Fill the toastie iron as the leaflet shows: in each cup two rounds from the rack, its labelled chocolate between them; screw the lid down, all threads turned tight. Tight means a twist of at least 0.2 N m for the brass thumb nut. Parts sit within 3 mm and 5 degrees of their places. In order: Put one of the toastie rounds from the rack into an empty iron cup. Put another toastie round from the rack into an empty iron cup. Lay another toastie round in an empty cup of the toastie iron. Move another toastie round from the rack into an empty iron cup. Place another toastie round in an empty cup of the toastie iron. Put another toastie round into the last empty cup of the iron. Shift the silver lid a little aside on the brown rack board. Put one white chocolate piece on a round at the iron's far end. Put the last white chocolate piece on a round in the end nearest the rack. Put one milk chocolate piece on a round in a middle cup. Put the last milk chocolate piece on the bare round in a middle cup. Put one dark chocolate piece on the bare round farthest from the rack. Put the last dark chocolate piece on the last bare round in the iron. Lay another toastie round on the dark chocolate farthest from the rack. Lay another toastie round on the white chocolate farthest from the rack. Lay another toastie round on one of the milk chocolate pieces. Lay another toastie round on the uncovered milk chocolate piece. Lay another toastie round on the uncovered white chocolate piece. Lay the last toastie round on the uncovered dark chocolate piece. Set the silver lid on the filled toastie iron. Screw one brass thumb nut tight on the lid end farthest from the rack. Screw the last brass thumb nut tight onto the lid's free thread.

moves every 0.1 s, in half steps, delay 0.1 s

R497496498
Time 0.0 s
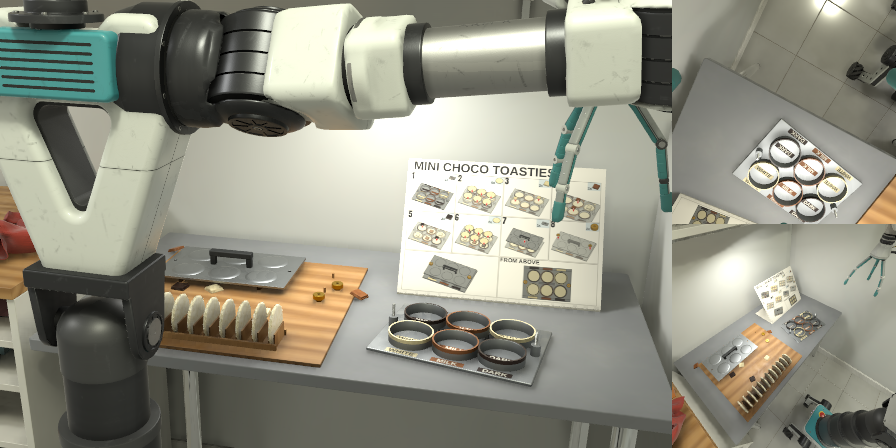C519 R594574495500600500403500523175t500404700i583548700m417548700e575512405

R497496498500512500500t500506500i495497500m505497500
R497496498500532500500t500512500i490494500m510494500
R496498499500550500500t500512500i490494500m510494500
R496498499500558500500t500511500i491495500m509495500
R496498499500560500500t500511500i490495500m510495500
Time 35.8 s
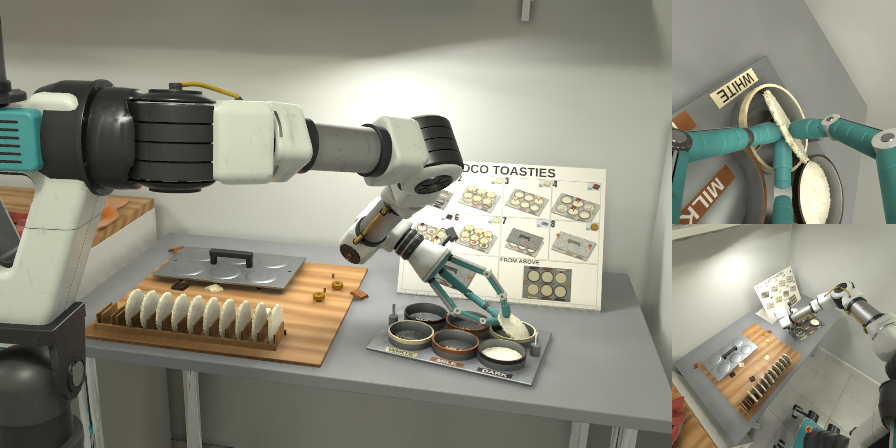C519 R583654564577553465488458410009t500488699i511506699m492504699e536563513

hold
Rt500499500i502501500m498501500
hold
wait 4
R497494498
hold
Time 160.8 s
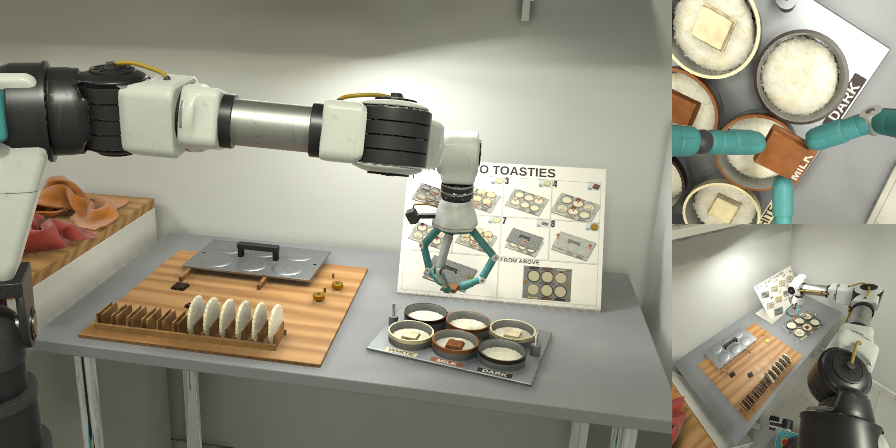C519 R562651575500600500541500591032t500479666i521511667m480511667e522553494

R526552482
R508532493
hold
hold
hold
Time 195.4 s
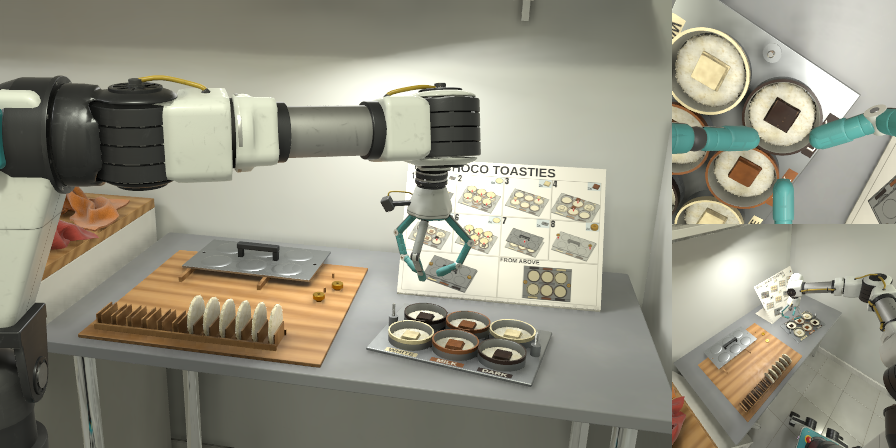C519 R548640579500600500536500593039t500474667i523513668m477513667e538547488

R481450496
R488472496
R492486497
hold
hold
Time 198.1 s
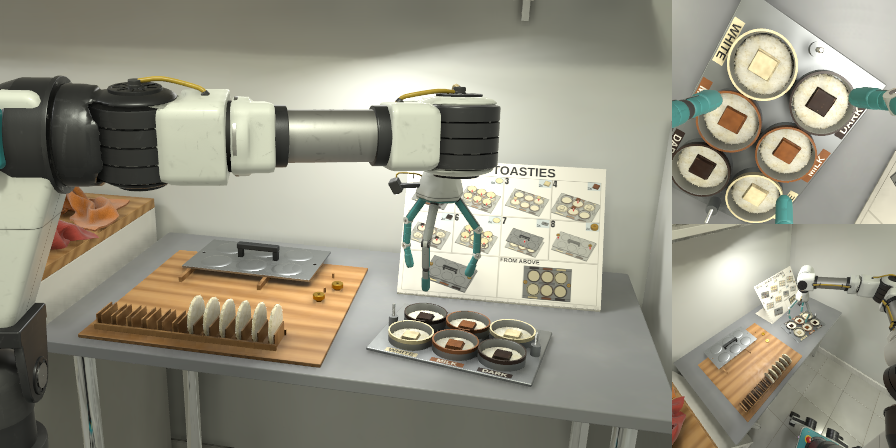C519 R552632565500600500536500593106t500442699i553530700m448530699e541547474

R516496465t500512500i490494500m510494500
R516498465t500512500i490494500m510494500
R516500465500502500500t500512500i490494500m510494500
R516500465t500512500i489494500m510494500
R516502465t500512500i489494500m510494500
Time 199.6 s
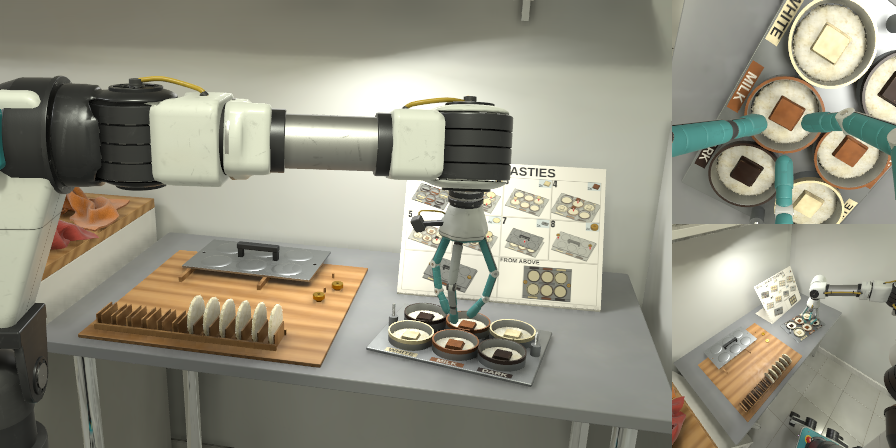C519 R560646550500600500537500593032t500478699i519511699m480511699e542548462

R500532497i501501500m500501500
hold
R497502498
hold
hold
hold
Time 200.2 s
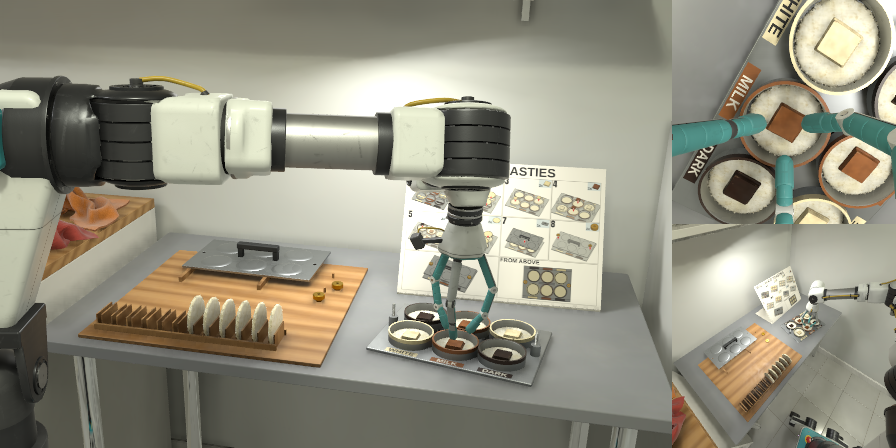C519 R560652550500600500537500593033t500477699i520512699m480512699e542548464

hold
hold
R498496499
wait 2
R497504500
R497512500500502500500
R497518500
R498520499
R498518499500502500500
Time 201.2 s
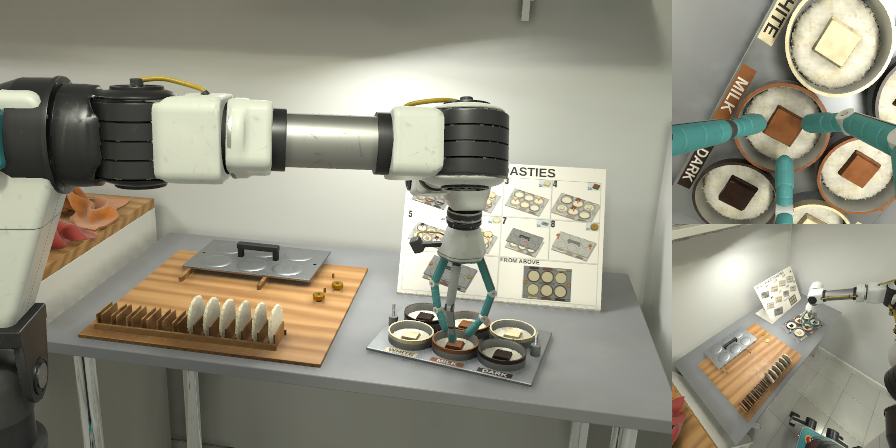C519 R560655551500600500538500593033t500477699i520512699m480512699e542549466

R498516499
hold
R498502499501502498500
hold
Rt500502500i498498500m502498500
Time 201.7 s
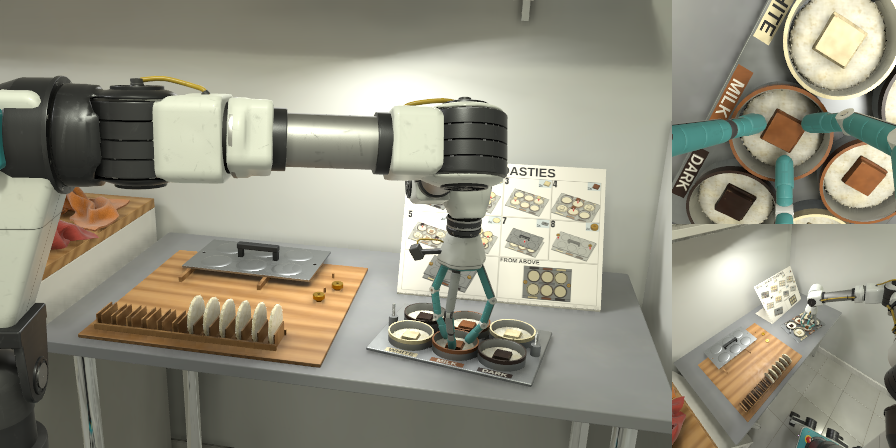C519 R560658551500600500539500592033t500477699i520512699m480512699e542549467

Rt500504500i496497500m504497500
Rt500504500
R497498498t500504500i496498500m504498500
Rt500502500i497498499m503498499
Rt500502499i496498498m504498498
hold
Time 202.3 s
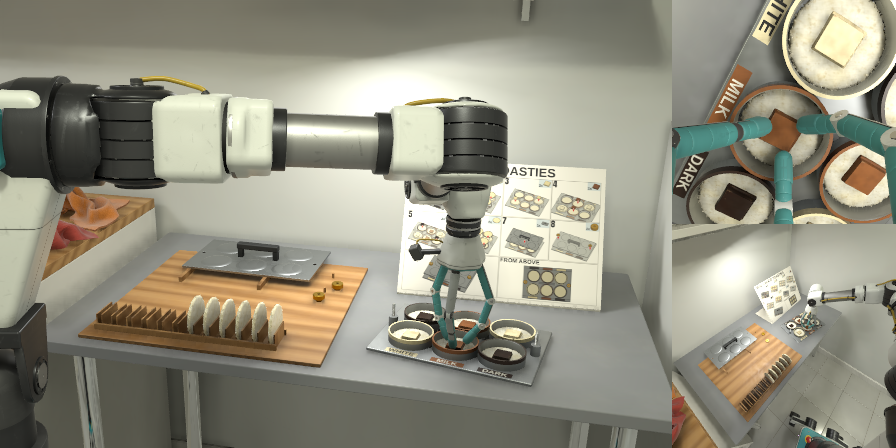C519 R560658551500600500539500592022t500483698i516508699m483508699e542549466

Ri496499499m504499499
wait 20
R498498499500498500500
hold
hold
hold
hold
hold
hold
hold
hold
hold
hold
hold
hold
hold
hold
hold
hold
hold
hold
hold
Rt500498501i497500500m503500500
Rt500496501i501502500m499502500
Rt500494501i503504500m497503500
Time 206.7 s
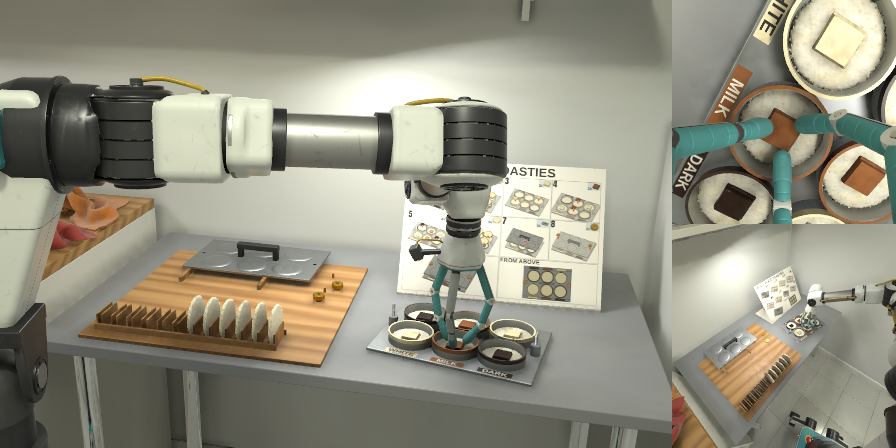C519 R560658551500600500539500592024t500481699i516508699m483508699e542549467

Ri504504500m497503500
hold
hold
hold
R497476498
R494456498t500502500i498499500m502499500
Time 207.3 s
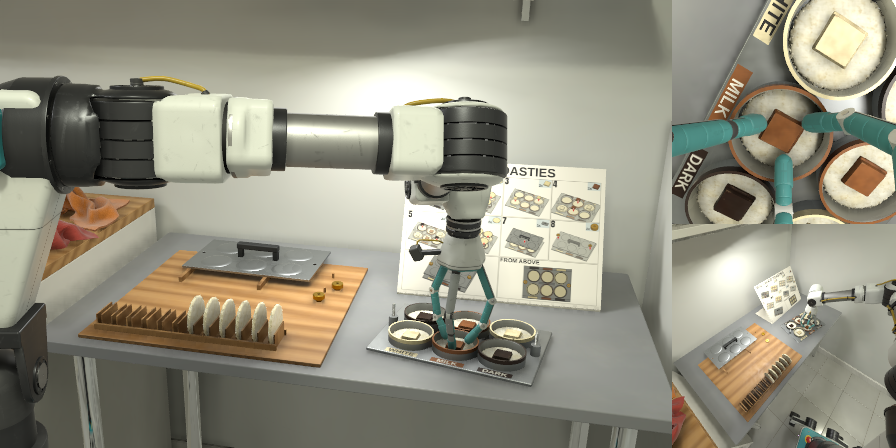C519 R560657551500600500539500592033t500477699i520512699m480511699e542549466

R480430500500498500500t500505500i496498500m504498500
R460420500500494500500
R428426504500488500500t500503500i497498500
R398442507500482500500t500503499i496497499m504498499
R378458509500478500500t500501500i499499500m501500500
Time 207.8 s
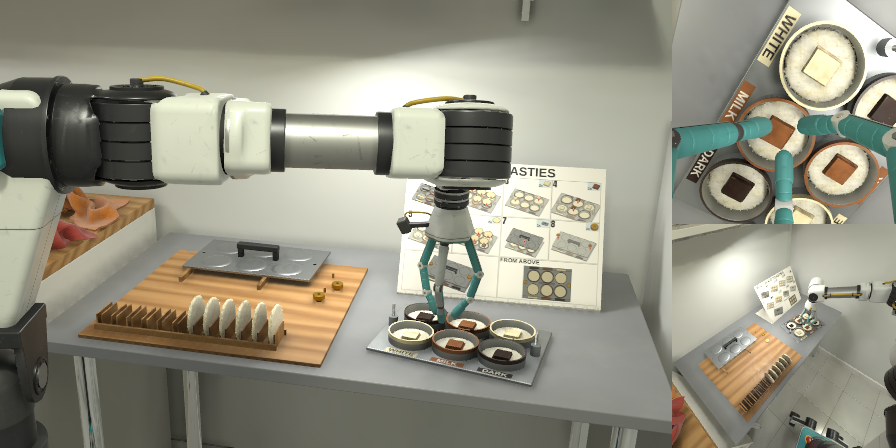C519 R550643552500600500533499594022t500483699i515509699m485509699e542547462

R370468511500478500500t500503499i497498499m503498499
R368474510499478502500
R367474508499478502500t500499501i501500501m499500501
R367476508499478502500i502501501
R366478510500478500500t500498501
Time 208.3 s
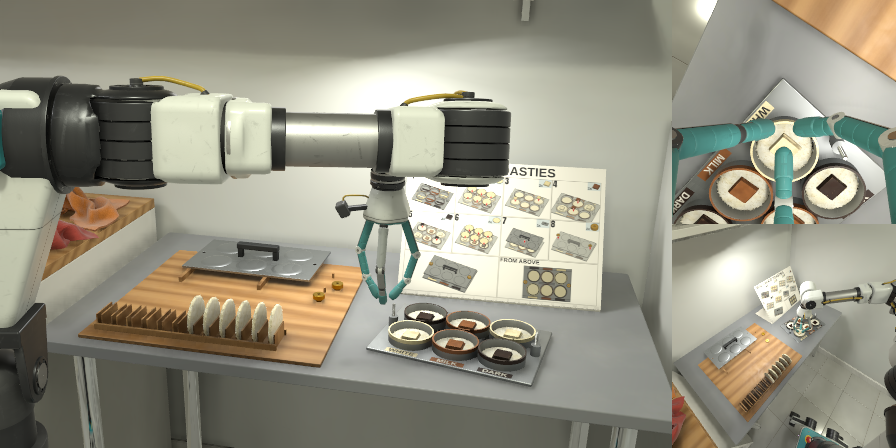C519 R525638554501600500518500598019t500484699i514508699m486508699e542547465

R367480508500476500500m499501500
R368480510499476502500
R368480510499478502500
R366482510499478502500e488502573
R366484510502478501500e483500577
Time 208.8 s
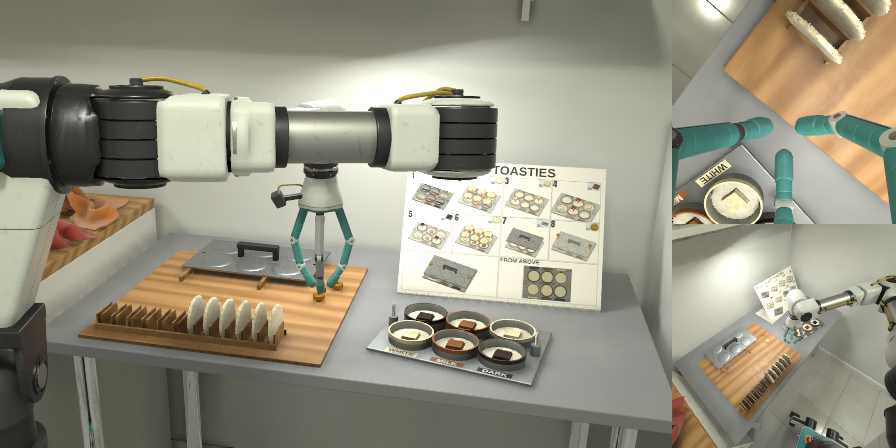C519 R493634557501600500499500600022t500483700i515508699m485509699e540549480

R366486510502476501500e477496585
R367488508499478502500
R367490508499478502500
R366492510499478502500
R367494508500476500500
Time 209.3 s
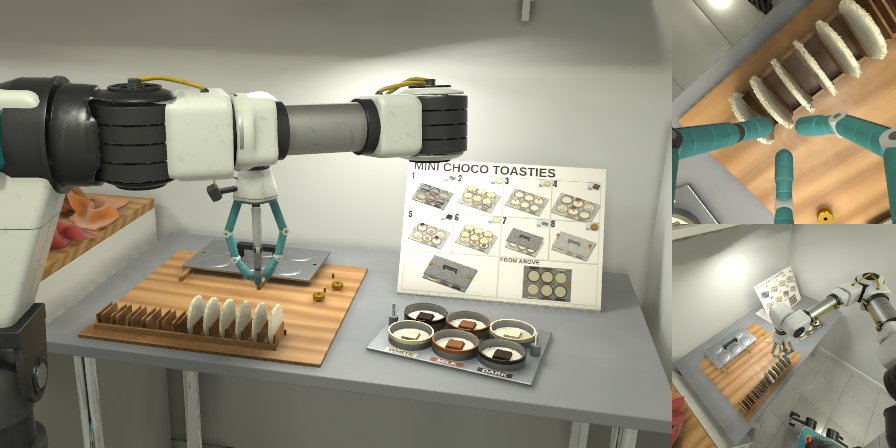C519 R467632560500600500484500599022t500483700i515508699m485509699e535548497

R374504509502478501500e444506596
R387514508502480501500e444506586
R416526505500486503500
R449530502
R477524498500496500500
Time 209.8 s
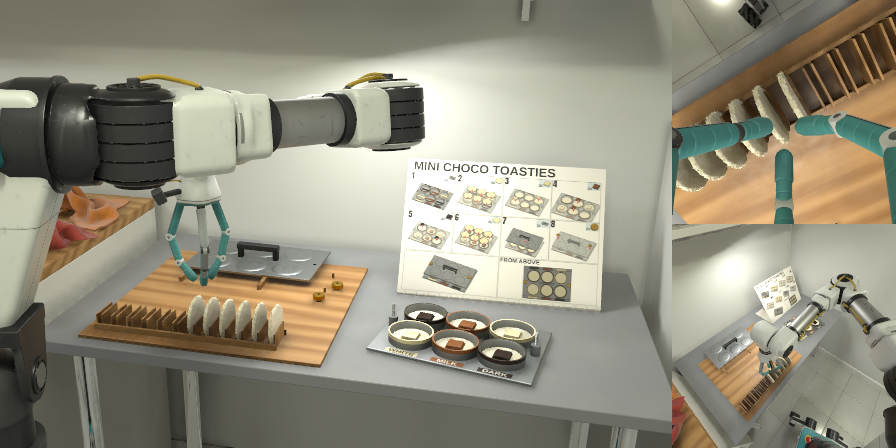C519 R442635562500600500469500595022t500483700i515508699m485509699e522550519

R492512497
hold
hold
hold
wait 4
R497510498
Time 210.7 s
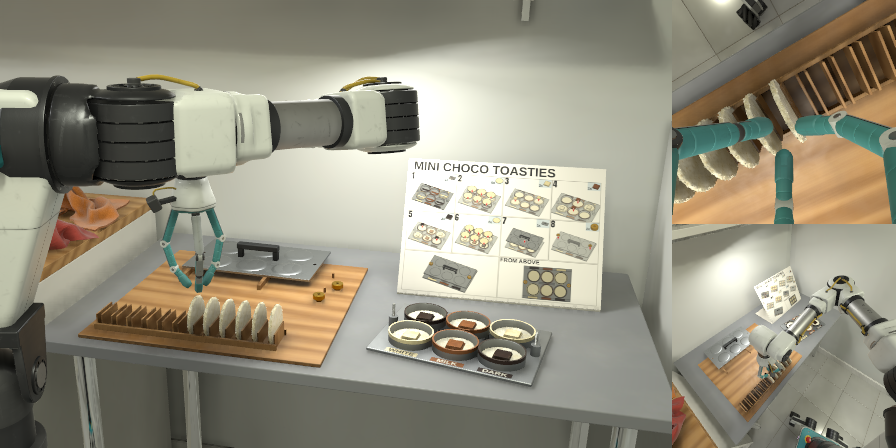C519 R442637562500600500469500595022t500483700i515508699m485509699e522551520

R494522498
R494534498
R497538498502502501500
R498534499
R498528496
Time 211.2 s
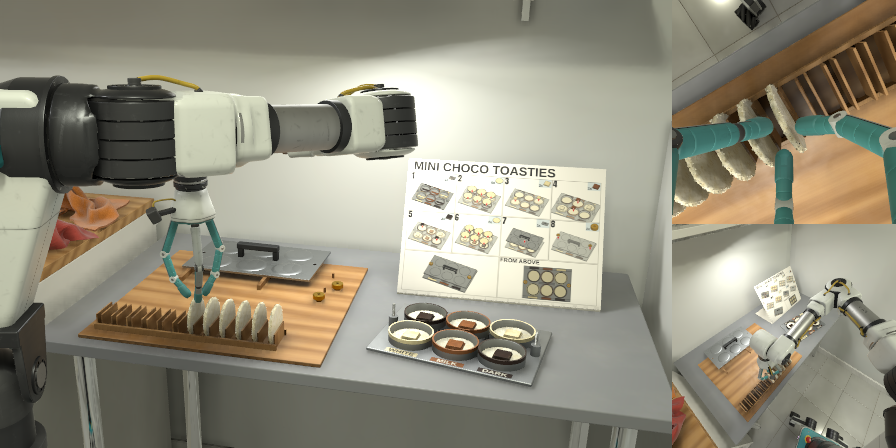C519 R441644562500600500469500595022t500483700i515508699m485509699e521554521

R498516499500500500500
hold
R498500499
Rt500503500i498499500m502499500
Rt500505500i496498500m504498500
Rt500505500i496498500
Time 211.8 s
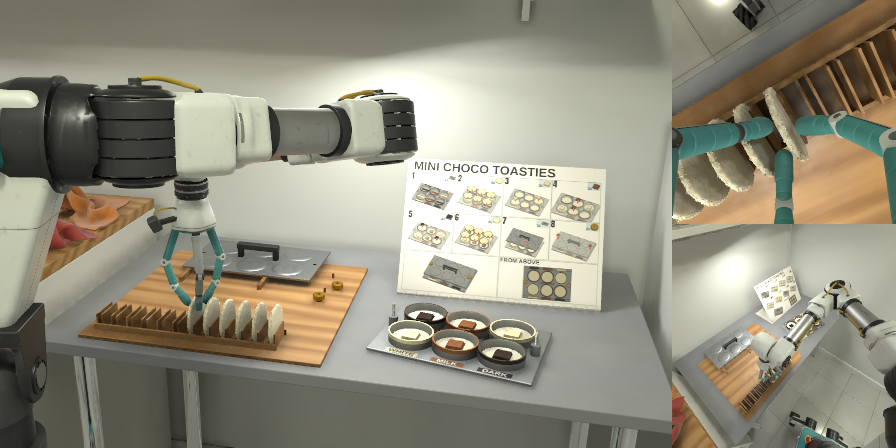C519 R441646562500600500469500595021t500484700i515508699m485509699e521556521

Rt500505500i496498500m504498500
Rt500505500i496498500m504498500
Rt500505500i496498500m504498500
Rt500501500i500499500m504497500
Rm504497500
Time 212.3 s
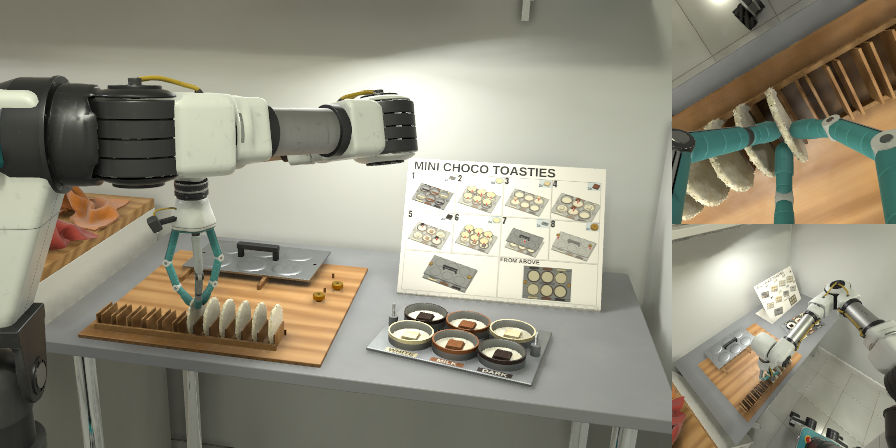C519 R441646562500600500469500595007t500492700i510506700m491505700e521556521

Rm505497500
Ri499500500m505498500
Rt500504498i495498498m504499498
Rt500507498i491496497m506497497
Rt500506498
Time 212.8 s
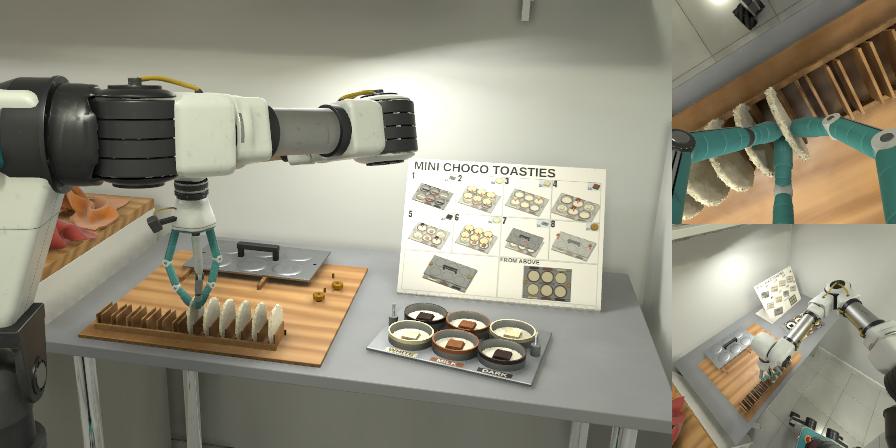C519 R441646562500600500469500595004t500492699i511506700m495502700e521556521

Rm506497497
hold
hold
R498478496
R500456497
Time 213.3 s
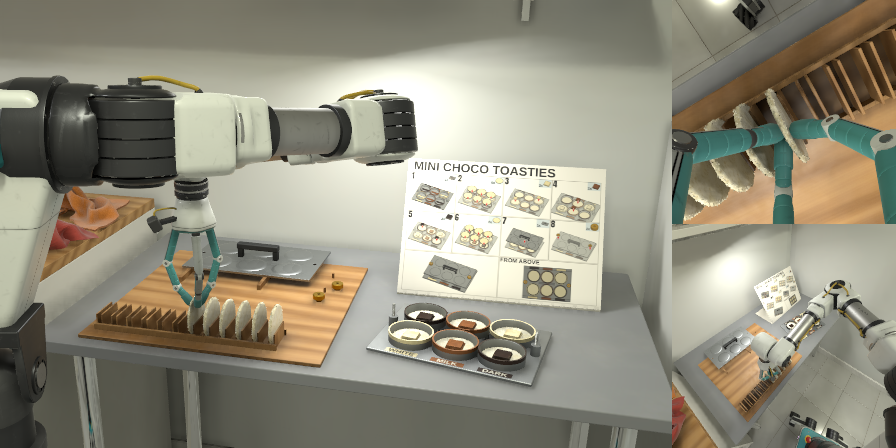C519 R441646562500600500469500595002t500494699i510506700m495502699e521555521

R501422498500498500500
R507398498498494499500e515452486
R531390495495478496500e519444477
R559398491492460494500i493495497
R590430487489440492500
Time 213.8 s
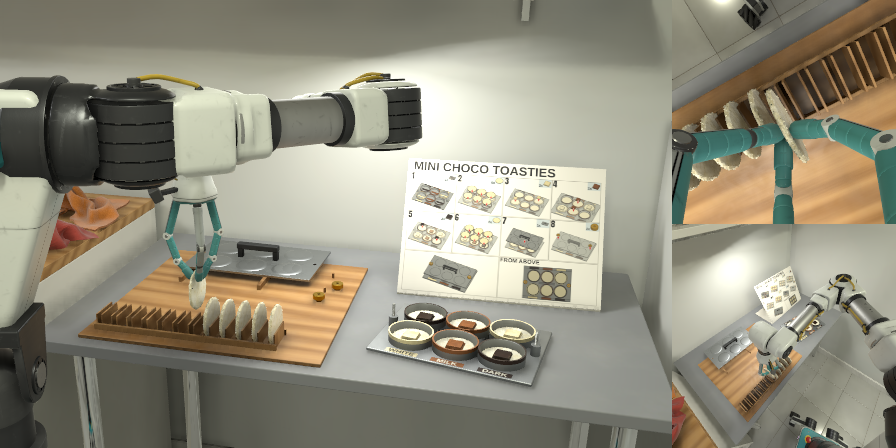C519 R445628562501600499462501593002t500494699i510506700m495502699e524546517

R611460485486428489500
R622484483484420488500
R626494484484416488500
R628498483481416489500
R626502481480416487500
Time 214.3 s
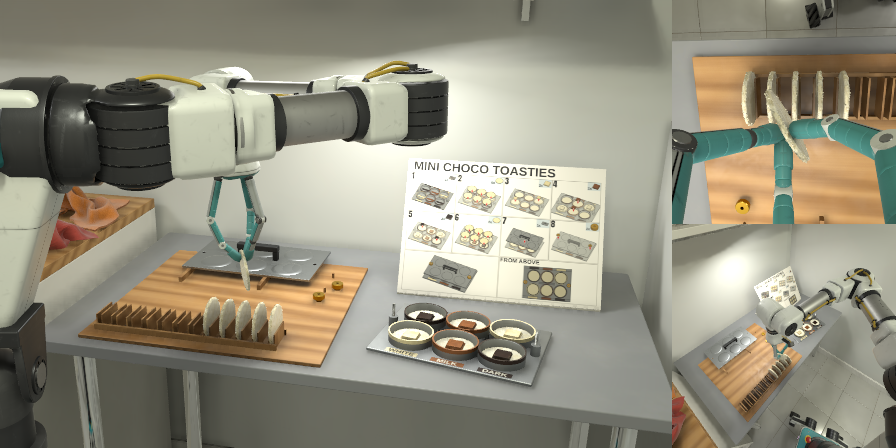C519 R470621558510599492420513558002t500494699i510505699m495502699e533545503

R626506481477416488500
R625508483471418489500e521504451
R626510484468418489500e517500460
R626512484466420489500
R625516483463420490500
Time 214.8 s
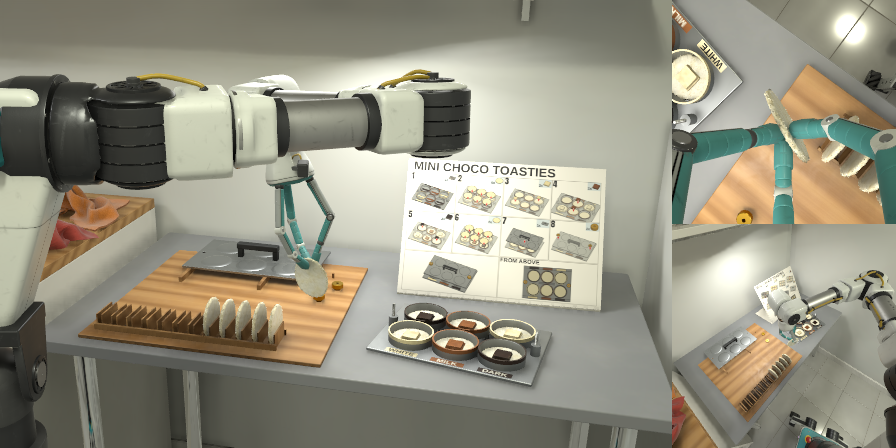C519 R497623555524596484403525504002t500494699i510505699m495502699e536546495

R625516483461422489500
R623516482457422491500
R625518483454424491500
R625520483452426494500
R625522483449430495500
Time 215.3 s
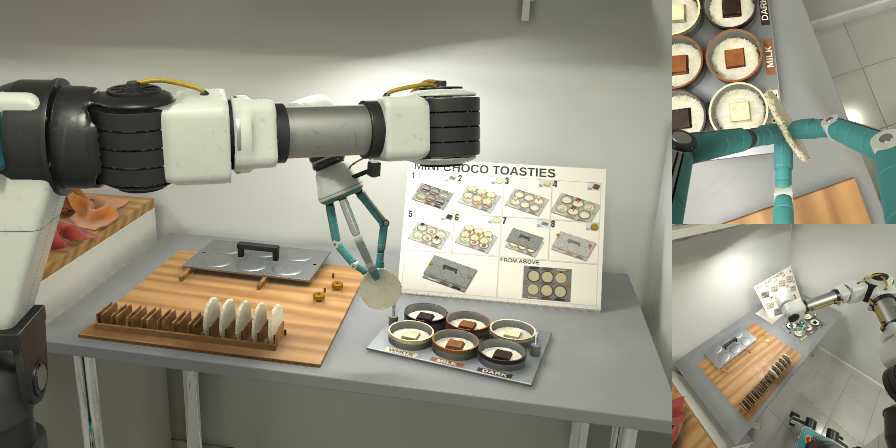C519 R526627551542588475421521443002t500494699i510505699m495502699e538548489

R624524485445432494500
R622524483442434494500e500504500
R622528483439434495500
R620530482438436494500
R609546484440444488500
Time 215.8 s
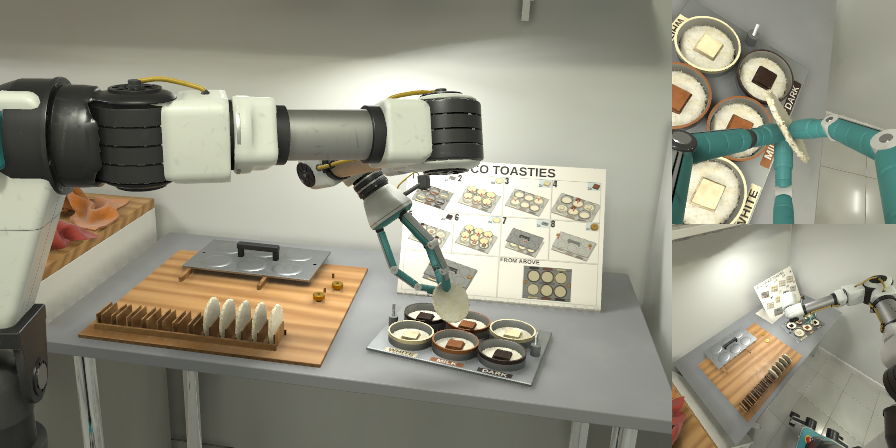C519 R557632546561572466465486408002t500494699i510505699m495502699e538550487

R592558486443452480500
R560560490457468478500
R529552494471480479500
R508532496486492485500
hold
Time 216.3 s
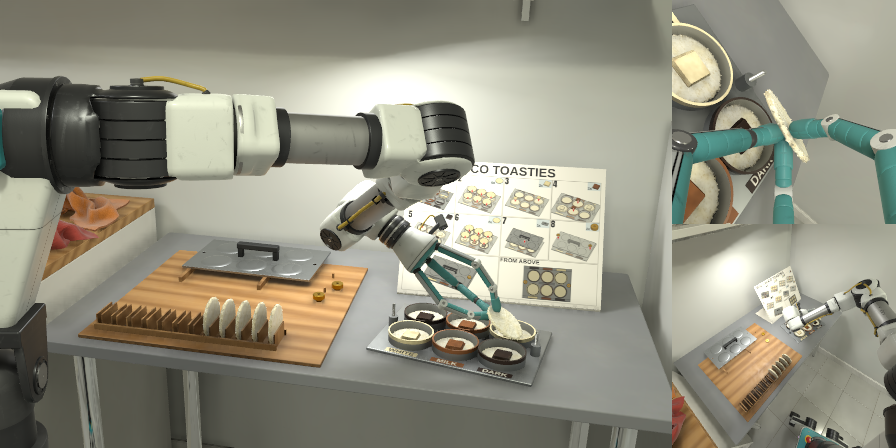C519 R574643544578550463486456411002t500494699i510505699m495502699e535556496

hold
hold
R498496499
R498498499
R498508499
R498520499
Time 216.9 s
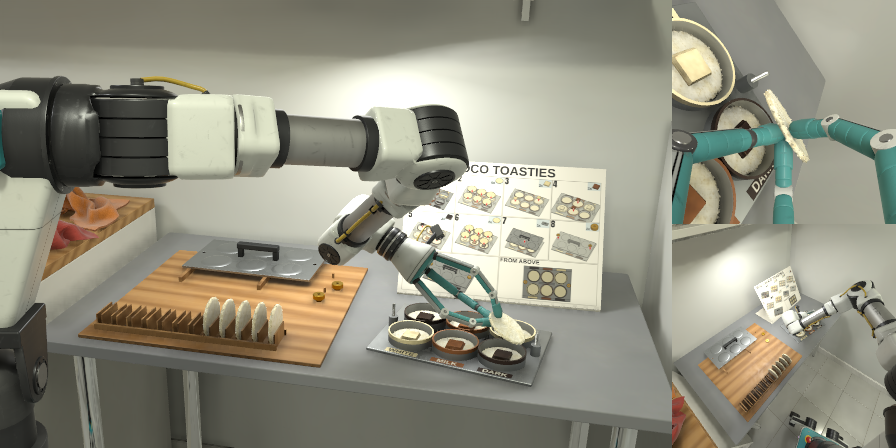C519 R574644544579548463485456412002t500494699i510505699m495502699e535557497

R498528499
R498532499
R497532498
R497528498503498500500i493496498
R496518499t500500499i496498498m501500499
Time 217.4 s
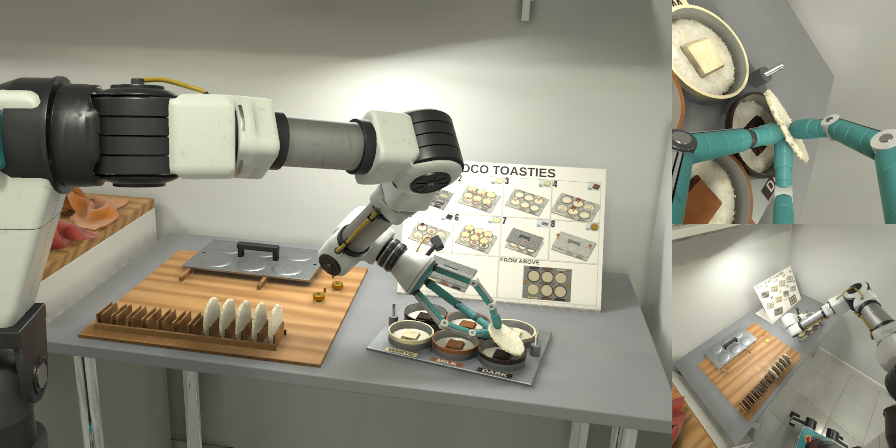C519 R575650544579548463485456412002t500494699i510505699m495502699e533559500

Rt500493500i502502499m494504500
R498498499500500500500t500488501i506504500m489507501
Rt500488501i507504500m489508501
Ri505503501m493504501
Rt500498500
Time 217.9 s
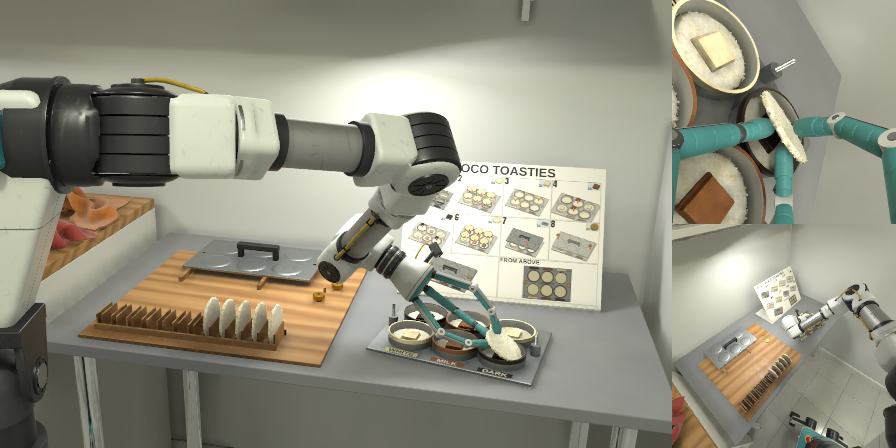C519 R574653544580548463486456411024t500481700i516509699m484509700e533560500

hold
hold
hold
R489488502
R478480506
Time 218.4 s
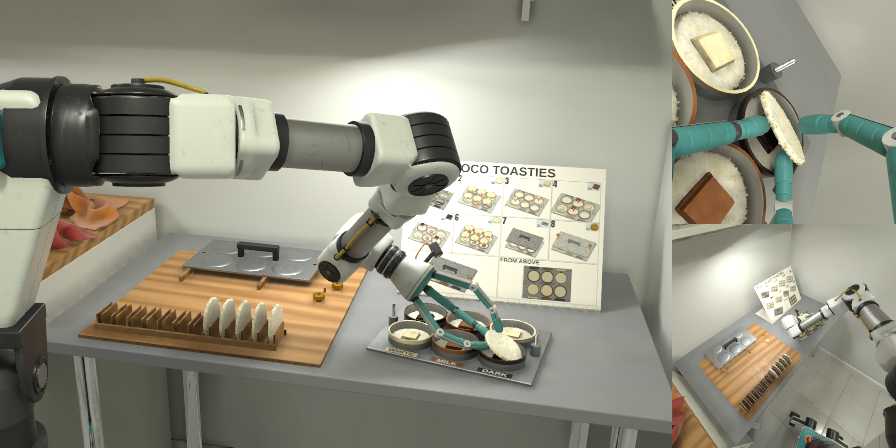C519 R574652544580548463486456411026t500480699i517510700m483510700e533560500

R470468510
R468458509503502502500t500502500i498499500m502499500
R468436506512506511500t500504499i495497498m506497498
R462420504523514522500t500502500i498499500m502499500
R436420505544530525500
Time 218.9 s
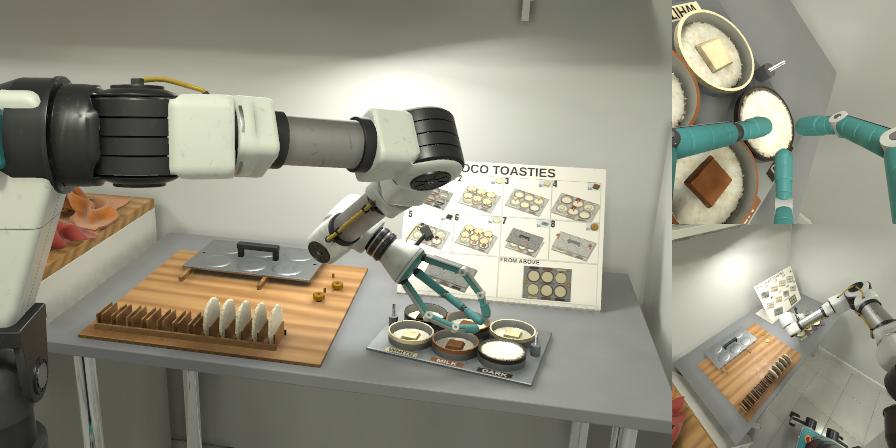C519 R568644547577553464486459410019t500483699i514508699m486508699e534557499

R410436508559546521500e518464459
R387456511566560514500
R377470511568566508500
R374478509566572504500
R371480509564574505500
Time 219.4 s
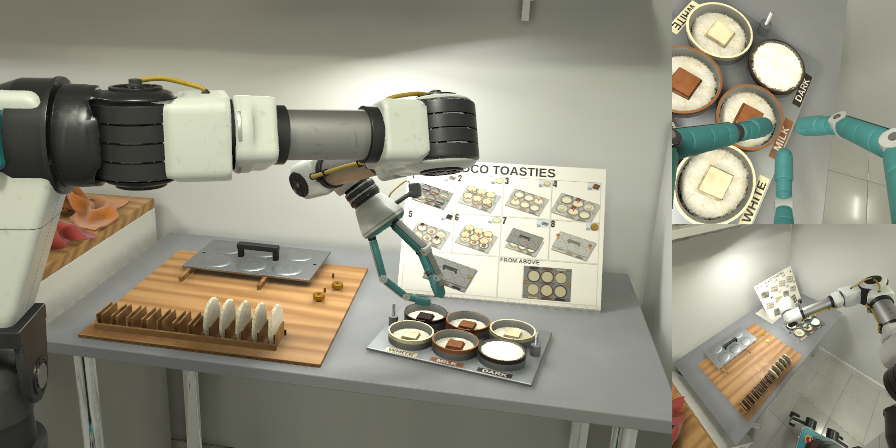C519 R546635549557577470454498411021t500483699i515509700m485508700e538551490

R371482509561578505500
R370482511557580507500
R371484509551584508500
R371486509547586510500
R371486509544588511500e493488520
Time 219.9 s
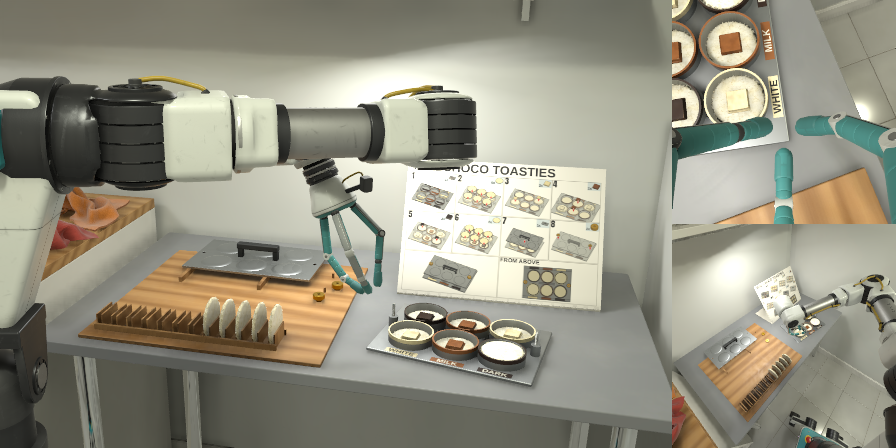C519 R517633553538590479413526458021t500483699i515509700m485508700e537549491

R371486509542590511500
R370488511537592510500
R368492510533592512500
R368492510530594513500
R368492510528594513500
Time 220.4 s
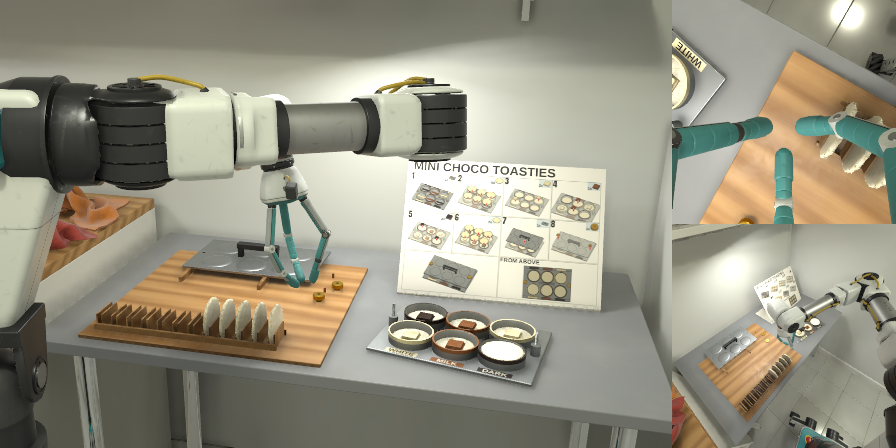C519 R485631556518598489409521536021t500483699i515509700m485508700e534548499

R367494511523596512500
R368498510519596514500e473502550
R371508509516594515500
R382516507515586514500
R412528504512564511500
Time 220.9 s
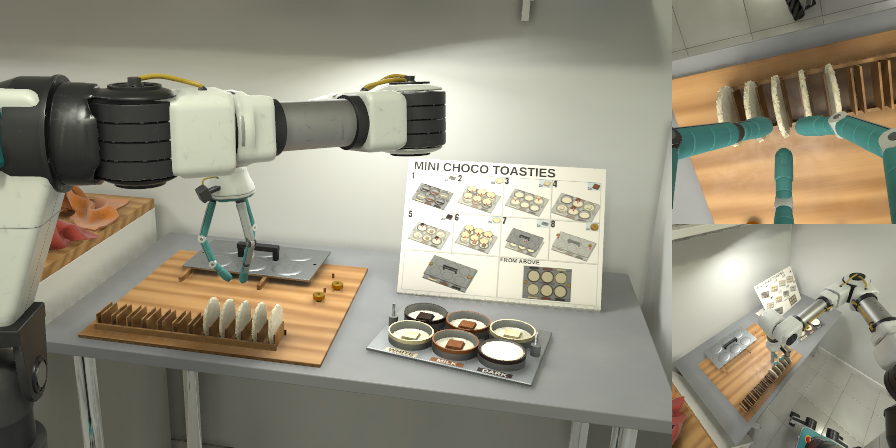C519 R456632560503600497453505588021t500483699i515509700m485508700e528549511

R446532502508540506500
R474526498
hold
hold
hold
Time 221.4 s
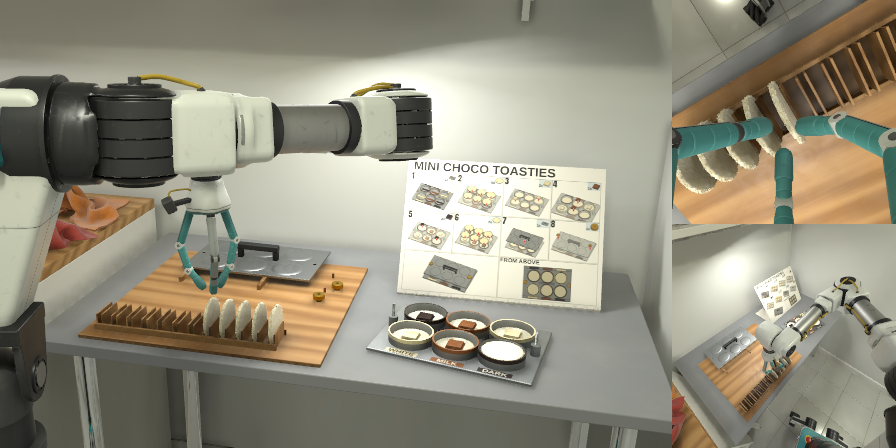C519 R449637561501600500469501595021t500483699i515509700m485508700e526552514

hold
R500508497
R498520499
R498532499
R498538499502500501500
R498536499
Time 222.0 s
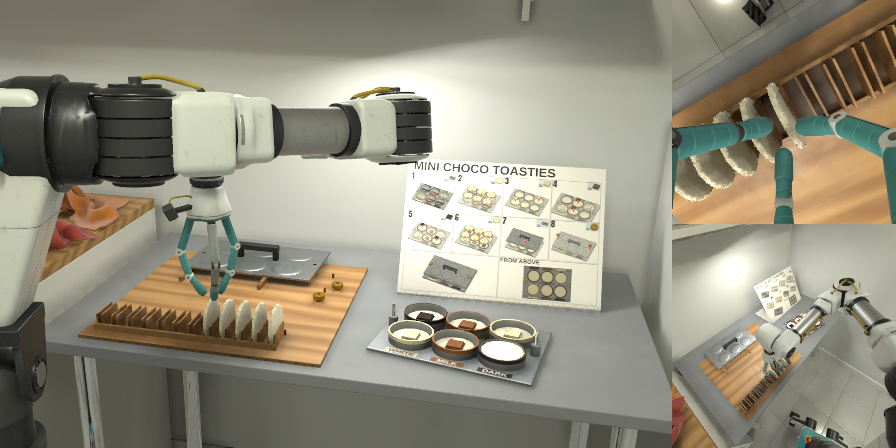C519 R449642561500600500469500595021t500483699i515509700m485508700e526555514

R498530499
hold
hold
R498500499
Rt500503500i497498500m503498500
Rt500505500i495497500m505497500
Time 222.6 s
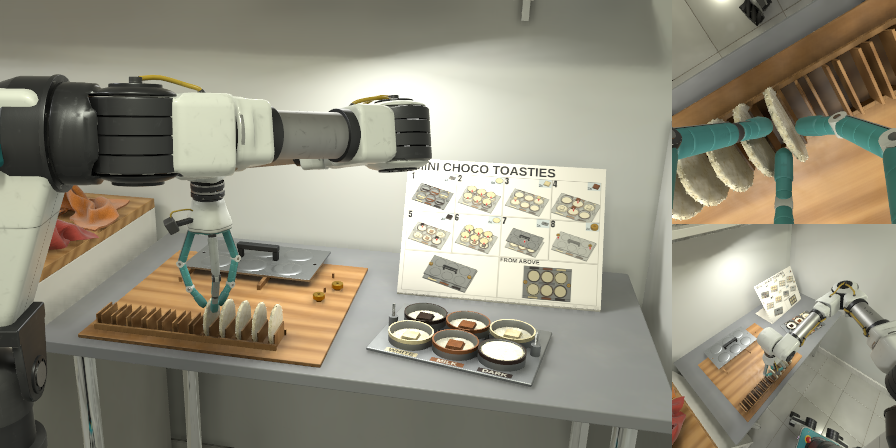C519 R449646561500600500469500595021t500483699i515509700m485508700e526557514

Rt500505500m505497500
Rt500505500i495497500m505497500
Rt500505500i495497500m505497500
Rt500505500i499499500m505497500
Rt500501500i497498499m503499499
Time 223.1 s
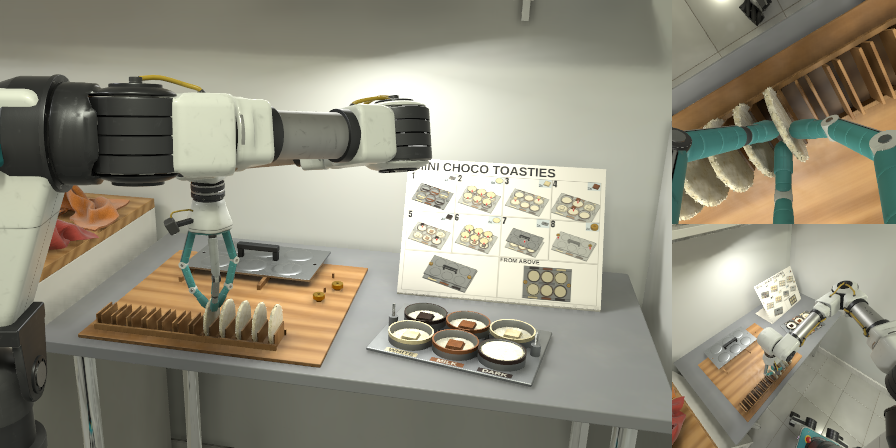C519 R449646561500600500469500595007t500490700i510506701m492504700e526556514

Rt500504498i491494496m507497497
Rt500504498i489494496
Rt500506498i489494496m507498497
Ri491495497m507499498
hold
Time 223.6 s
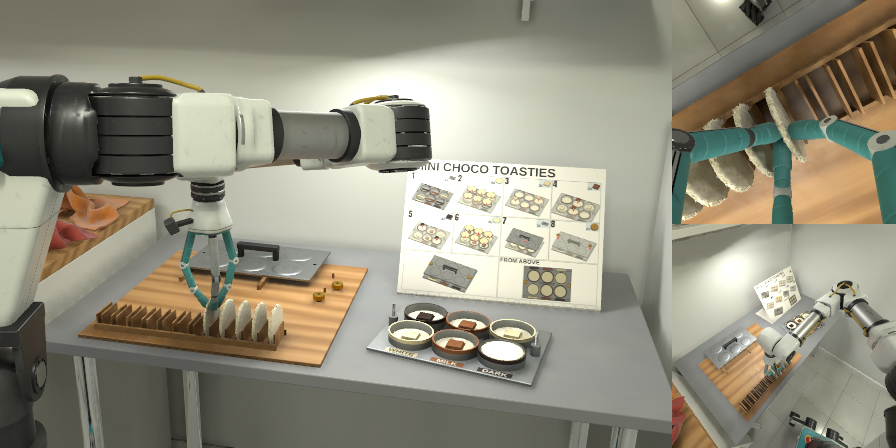C519 R449646561500600500469500595003t500492699i509505700m494502699e526557514

Rt500504499i491494497
Rm507499498
R497494498
R497478498
R498454499e506478495
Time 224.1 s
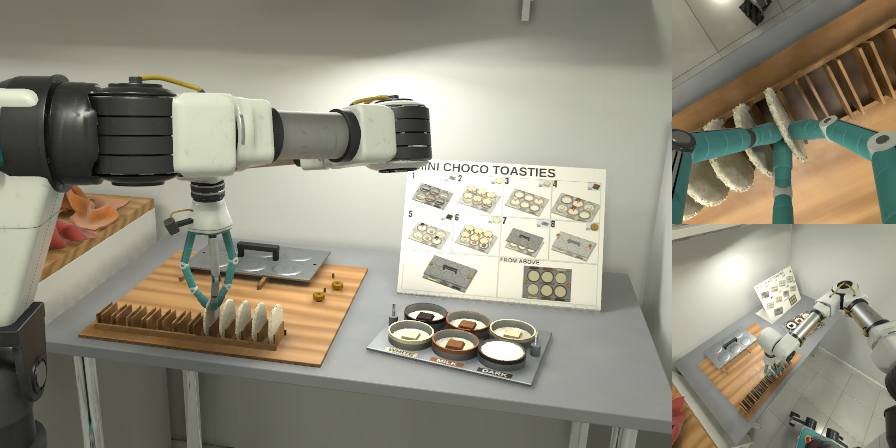C519 R449646561500600500469500595002t500493699i509505700m494502699e526556514

R501422498500498500500e508462493
R508398499498494499500i491494496m507500498
R533392499495478496500
R562400501492462494500
R590430502489442492500
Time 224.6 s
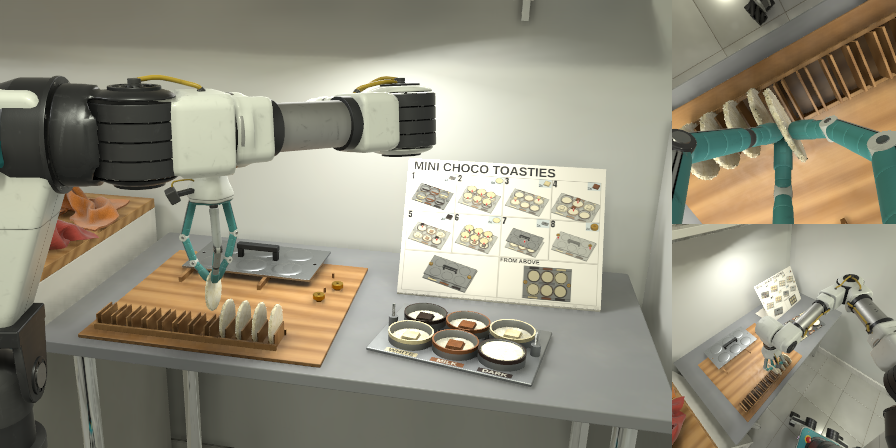C519 R452628561501600499462501593002t500493699i509505700m495502699e528548511

R612458503486428489500
R624482505484420488500
R628494505482416487500
R628500505481416489500e521496458
R629504504480416487500
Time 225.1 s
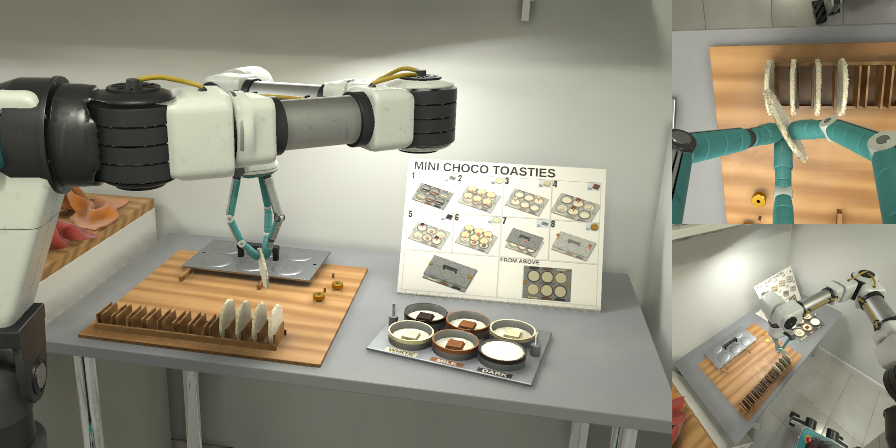C519 R475621561509599492424512564002t500493699i509505700m495502699e533546502

R629504504476416489500
R626506504473416490500m506501498
R626510504468418489500
R626512504467420488500
R626514504464420488500m507497497e501506496
